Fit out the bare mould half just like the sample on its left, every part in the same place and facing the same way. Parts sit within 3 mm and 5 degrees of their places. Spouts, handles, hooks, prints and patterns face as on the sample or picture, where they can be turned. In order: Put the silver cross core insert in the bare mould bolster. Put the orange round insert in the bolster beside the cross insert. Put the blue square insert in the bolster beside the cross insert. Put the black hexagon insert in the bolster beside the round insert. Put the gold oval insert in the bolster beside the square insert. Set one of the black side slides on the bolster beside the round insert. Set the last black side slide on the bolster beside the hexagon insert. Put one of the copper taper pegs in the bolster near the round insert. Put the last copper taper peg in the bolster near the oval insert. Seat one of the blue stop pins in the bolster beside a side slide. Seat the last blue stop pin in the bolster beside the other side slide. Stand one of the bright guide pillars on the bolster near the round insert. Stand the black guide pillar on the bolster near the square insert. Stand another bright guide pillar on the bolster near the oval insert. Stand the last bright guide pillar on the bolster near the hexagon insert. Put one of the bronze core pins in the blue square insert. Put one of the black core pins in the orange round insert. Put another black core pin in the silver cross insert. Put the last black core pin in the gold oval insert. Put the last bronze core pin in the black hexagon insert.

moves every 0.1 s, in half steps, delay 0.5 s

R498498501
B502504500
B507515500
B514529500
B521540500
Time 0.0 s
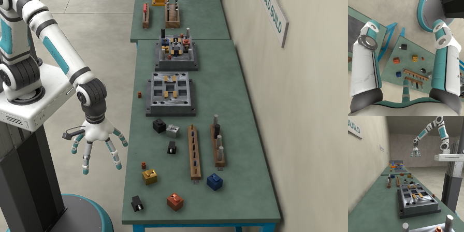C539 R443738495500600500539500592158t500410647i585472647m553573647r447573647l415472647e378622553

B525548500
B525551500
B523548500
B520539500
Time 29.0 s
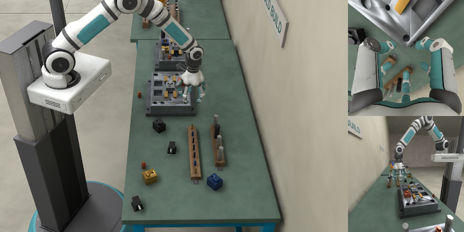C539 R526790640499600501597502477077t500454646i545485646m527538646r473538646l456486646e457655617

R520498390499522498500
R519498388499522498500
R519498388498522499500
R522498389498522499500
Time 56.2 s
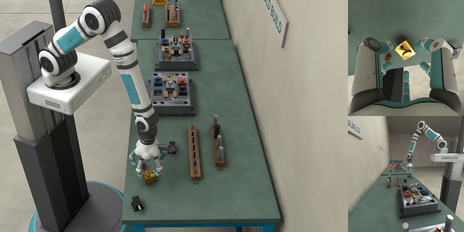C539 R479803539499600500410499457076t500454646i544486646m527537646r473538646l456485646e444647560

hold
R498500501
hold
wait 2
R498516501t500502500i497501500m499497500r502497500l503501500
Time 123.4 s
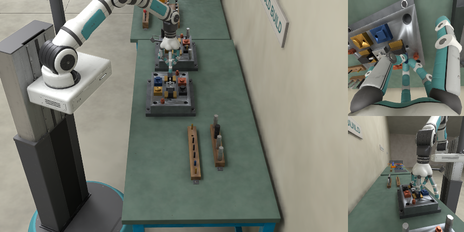C539 R498789711500599487594505533005t500491646i591471645m507509646r493509646l411471645e442669655

hold
R497504490501500498500
R495510485
R497514488501500498500
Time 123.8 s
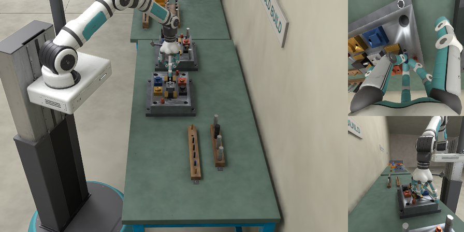C539 R498792711500599487594504534005t500491646i590471645m507509646r493509646l411471645e442670656

R499514496
R499514496
R499510498
R498508499
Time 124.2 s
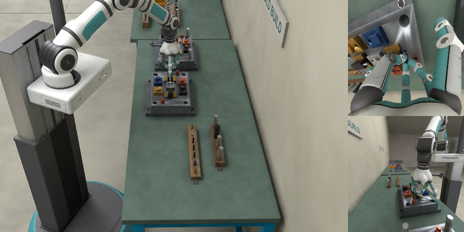C539 R497793709501599488594503534005t500491646i589471645m507509646r493509646l411471645e442669655

R498508499
R498506499
Rt500515490m491489491r510487490
Rt500517489m490487490r511486489
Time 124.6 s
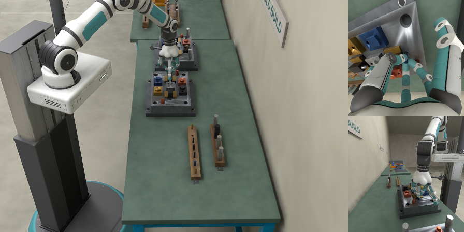C539 R497796709502599488594502534005t500491646i589471645m507509646r493509646l411471645e443671656

Rt500519487m489486488r512484487
Rt500514491m491489492r509488491
R498500499t500505497m497496497r503496497
R498498499t500499500m500501500r500501500
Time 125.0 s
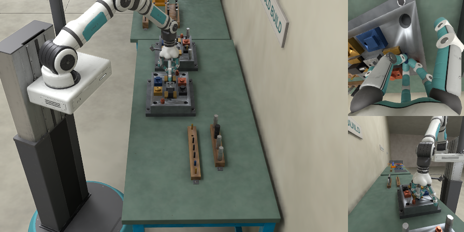C539 R497797709502599488594502534005t500491646i589471645m507509646r493509646l411471645e443672656

Rm500501500
R498498499t500499500m500501500r500501500
R498498501498500501500m500501500r500501500
R499496502494500500500t500497500i502500499m502502500r498502500l498500499
R499492502490500501500t500495499m503504499r497504499
R496488501485500500500i503499499m502503500r498503500l497499499
R498482501484500501500t500497500i510496494m501501500l489496494
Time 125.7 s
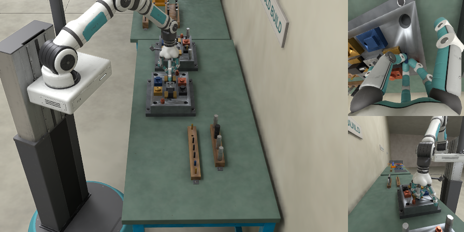C539 R497797709502599488594502534009t500489646i589471645m507511646r492511647l411471645e443672656

R498482499485500500500t500498501i513496492m500500501l487496492
R499486498492500500500i513496492m500500501l485495489
Ri513496491l488496491
Ri510497493l491497493
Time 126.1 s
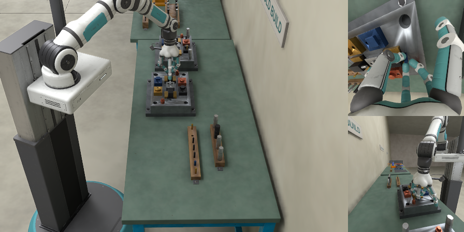C539 R497796710501598481594505533016t500485646i591471644m510514646r490514646l409471644e442675658

Ri506498495l495498496
Rt500501500i503499497m499498500r501499500l497499497
R497498497t500505500m497495500r503496500
hold
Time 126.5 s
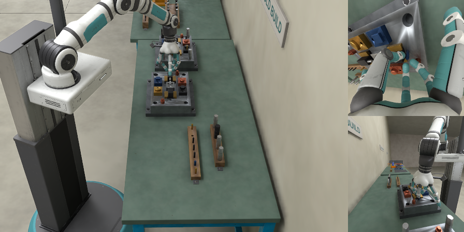C539 R497793710501597474594508533019t500483646i606465635m510514647r490514646l393465634e442677659

Rt500505500m496495500r503496500
Rt500505500m496495499r503496500
Rt500505500m496495500r503496500
Rt500505500m495494501r504495499
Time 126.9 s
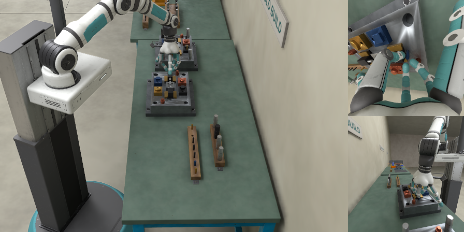C539 R497794710501597474594508533015t500485647i612464630m509513647r490513647l388463630e442677659

Rt500505500m496495501r505494501
Rt500502498m497497497r506495500
Rt500505497i497501503m495495498r506496496l503501503
R499504496i495502504l504502504
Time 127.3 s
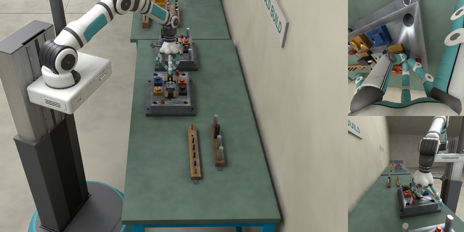C539 R497793710501597474594508533004t500491647i612463629m506507648r493509647l387463629e442677659

Ri495502505m494495498l505502505
R496506495i495502504m495497497l506502505
R496510495i494502504r505497497l506502504
R498512492i496501503m496497498l504501503
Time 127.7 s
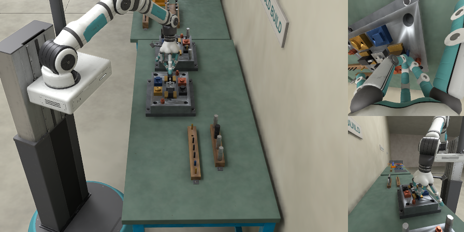C539 R497793710501597475594508533000t500493647i612464630m505504649r493505650l388463629e442677659

R498516492498500501500t500505497i497501502m496497498r505498497l503501502
R496520493m496498498
R496524493t500505497
R496526493t500505497i499500501r505498498l501500501
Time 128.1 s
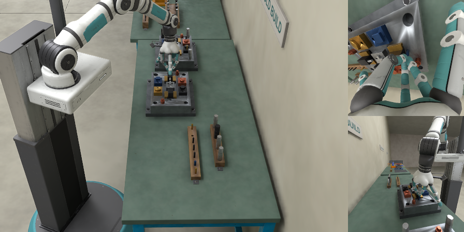C539 R498793710501597475594507533000t500492648i605466636m504503649r492505648l395466636e442677659

R496530493m497499499r505498498
R496528493t500504497
R495522491t500506497i501500499m495496497r505496497l499500499
Ri502499498m494495496r506496497l498499498
